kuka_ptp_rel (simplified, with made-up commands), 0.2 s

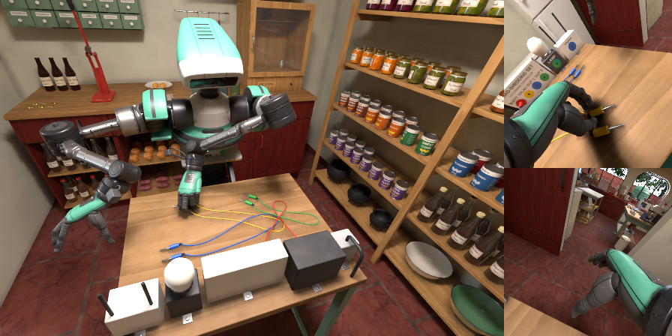R joints 81 78 -73 124 -141 109 -51, 477 -416 104, 31 -14 -94, 5 -98 17, 96, tips 15 -12 123, 21 106 124, 4 106 125, -13 107 122, -28 104 102. L joints 122 -3 -113 124 -127 70 -60, 314 -145 23, 4 -7 -100, -93 36 -6, 22, tips 15 -28 124, 24 -65 125, 6 -65 125, -10 -40 66, -22 -39 60. Torso joints 206. Base. Camera 980 -131 658, -77 28 -58, 30 95 5

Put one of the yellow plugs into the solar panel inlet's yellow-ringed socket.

R: PTP_REL {A1 0.15, A2 0.16, A3 0.15, A4 0.10, A5 0.14, A6 0.03, A7 -0.13}
L: PTP_REL {A1 -1.85, A2 0.07, A3 -0.04, A4 -0.34, A5 -1.32, A6 1.07, A7 -0.42}
L: GRIP(13.9)
L: SET_thumb({thumb_x 0.0, thumb_y -2.0, thumb_z 0.0})
L: SET_index({index_x 0.0, index_y 2.0, index_z 0.0})
L: SET_middle({middle_x 0.0, middle_y 2.0, middle_z 0.0})
SET_torso({t1 -1.2})
